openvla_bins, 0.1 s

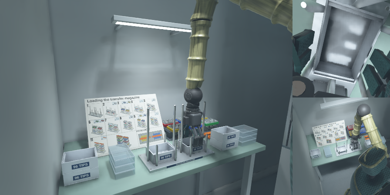R 226 216 807, 0 98 19, 40 17 -90, 94. Base. Camera 423, 0 -98 -18

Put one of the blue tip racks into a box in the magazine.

128 111 125 128 128 128 213 128 128 128
